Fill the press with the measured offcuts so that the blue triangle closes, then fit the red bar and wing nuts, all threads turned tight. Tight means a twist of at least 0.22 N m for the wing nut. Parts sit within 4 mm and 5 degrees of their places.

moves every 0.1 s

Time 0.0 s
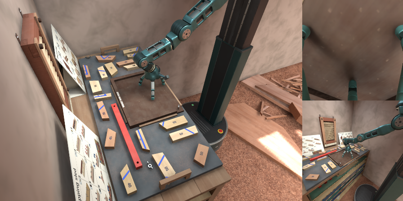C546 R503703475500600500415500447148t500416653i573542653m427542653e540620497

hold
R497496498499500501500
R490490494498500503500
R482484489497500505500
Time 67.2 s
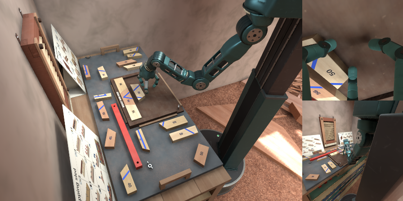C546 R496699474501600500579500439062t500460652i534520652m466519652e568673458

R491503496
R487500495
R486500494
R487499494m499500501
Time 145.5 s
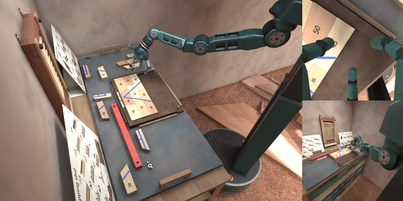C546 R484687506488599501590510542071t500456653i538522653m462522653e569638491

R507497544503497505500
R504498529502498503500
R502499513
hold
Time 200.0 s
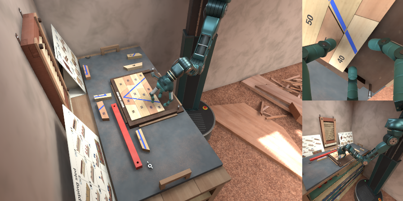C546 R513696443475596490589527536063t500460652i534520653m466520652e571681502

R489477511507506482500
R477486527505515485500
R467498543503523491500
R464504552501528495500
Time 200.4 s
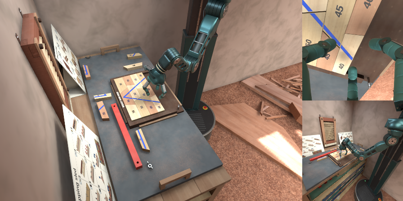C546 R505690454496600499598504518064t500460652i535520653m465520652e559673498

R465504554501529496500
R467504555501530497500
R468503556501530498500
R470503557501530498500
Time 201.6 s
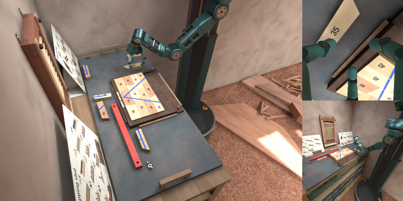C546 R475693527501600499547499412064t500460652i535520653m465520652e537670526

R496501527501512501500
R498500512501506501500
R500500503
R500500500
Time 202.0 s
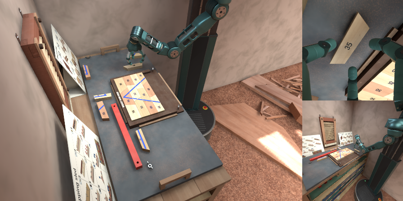C546 R474693535499600500536500407064t500460652i535520653m465520652e536670529

hold
R500501500
R499505498500500499500
R497509497
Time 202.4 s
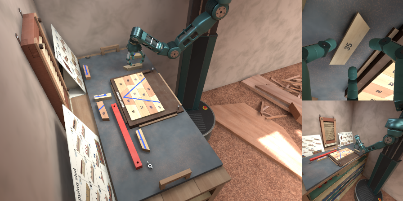C546 R474694534500600500536500407064t500460652i535520653m465520652e536670529

R497512498
R499514499
R501516500
R501517500
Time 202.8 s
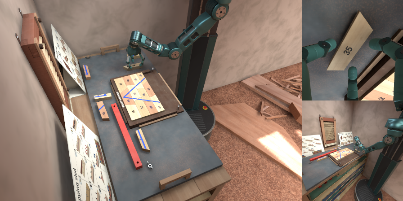C546 R473700534500600500536500407064t500460652i535520653m465520652e537671529

R500514500
R500510500
hold
hold
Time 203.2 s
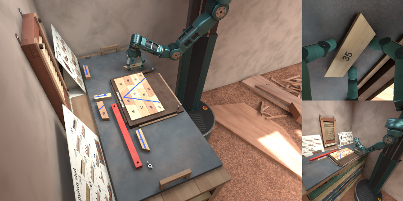C546 R473704534500600500536500407064t500460652i535520653m465520652e539672530

hold
Rt500505500i495497500m505497500
Rt500511500i490494500m510494500
Rt500512500i489494500m510494500
Rt500505500i496498500m504498500
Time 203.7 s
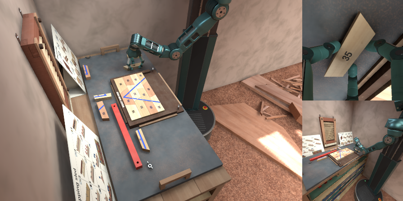C546 R473704534500600500536500407049t500468653i528516653m472516653e539672530

Rt500503498i496498498m504498498
Rt500507497i492495496m508495496
Rt500510496i489493495m511493495
R500500500i491494497m509495497
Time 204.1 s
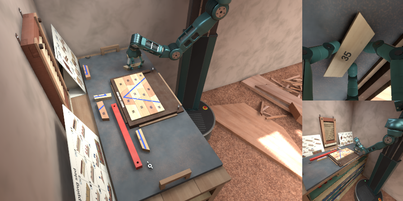C546 R473704534500600500536500407043t500467652i524514651m476514651e539672530

Rt500512496i492495497m508495498
Rt500512497i491495497m508495497
Ri492495497
hold
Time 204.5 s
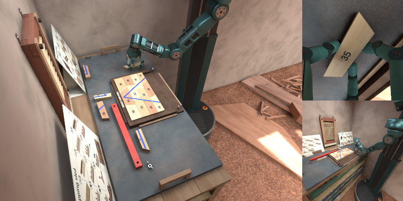C546 R473704534500600500536500407041t500467653i523513651m477513651e539672530

hold
R500485500
R501471496500498500500
R505466481499489501500
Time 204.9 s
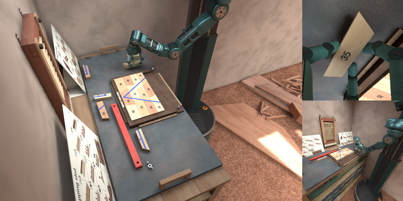C546 R473696533500600500538500408041t500466653i523513651m477513650e537671529

R511473465499478500500
R518482451500469500500
R524490445500465499500
R530496445500463499500
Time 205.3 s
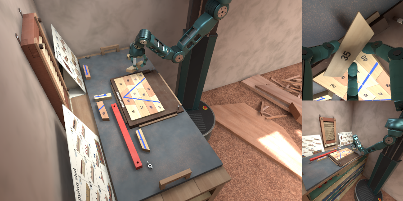C546 R480690515500600500570500429041t500466653i523513651m477513650e541672521

R534499447500463499500
R536500449500463500500
R538500450499463500500
R541501451499462501500
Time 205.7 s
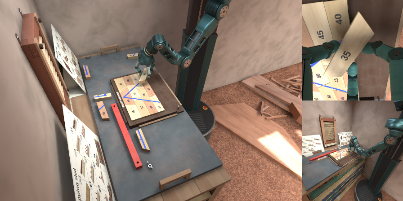C546 R496690490500600500598500482041t500466653i523513651m477513650e552677514

R542503454499463501500
R542506461499466501500
R539508469500471500500
R530507478500479500500
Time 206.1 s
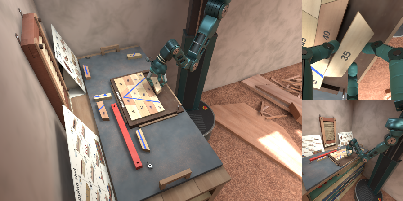C546 R513692474498600501596502529041t500466653i523513651m477513650e563682511

R519505486499486500500
R510503493499493499500
hold
hold
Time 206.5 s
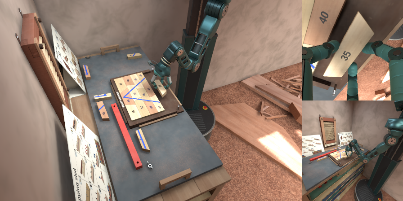C546 R516693471499600500593501538041t500466653i523513651m477513650e566683511

hold
R500506500
R500513499500500501500
R500516499
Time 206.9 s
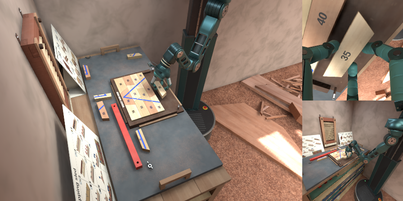C546 R516697471498600500593502538041t500466653i523513651m477513650e567684512

R500514500
R501511500
R500507500
R500504500
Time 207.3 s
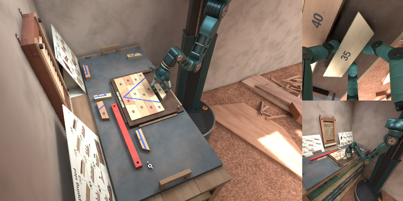C546 R516701471498600500593502538041t500466653i523513651m477513650e569686514

R500502500t500512496
Rt500508497i496498498m503498499
R500501500t500501499i504502501m496502501
Rt500497500i509505502m491505502
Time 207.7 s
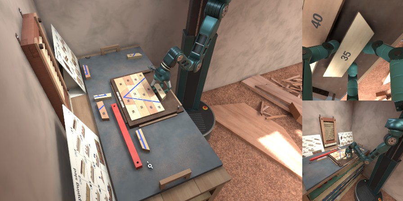C546 R516701471498600500593502538044t500465652i524514651m476514651e569686515

Rt500497500i510506502m490506502
Rt500497500i509505501m491505501
Ri504502500m496502500
Ri501500500m499500500
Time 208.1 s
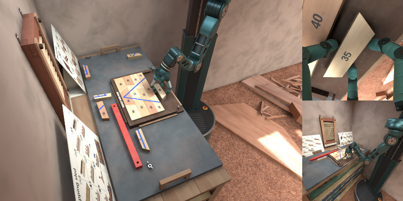C546 R516701471498600500593502538060t500462652i533519652m467519652e569686515

R501500501499500501500
R501498501496500508500
R502497501493500515500
R503497501492500519500
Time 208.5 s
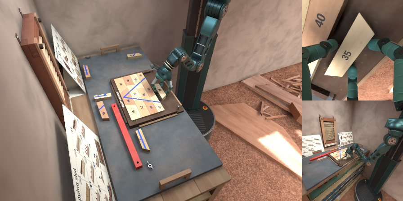C546 R516701471487599495592514537059t500462652i533519652m467519652e574689518

R503497501492500518500
R502498501494500513500
R500499500497500507500
R496500498499500503500
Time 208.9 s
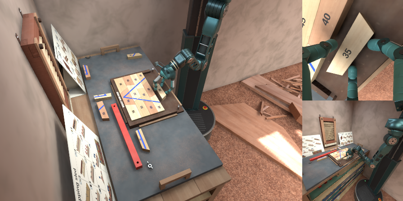C546 R516700471468594487587535535059t500462652i533519652m467519652e583692526

R492500496
R490500496
R489500496
R490500496
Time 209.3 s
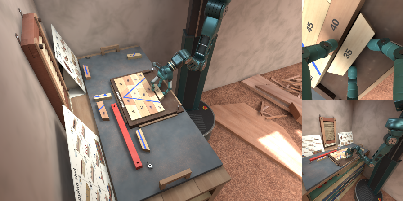C546 R513700470468594487587535535059t500462652i533519652m467519652e581692524

R492500496
R494500497
hold
R497500499
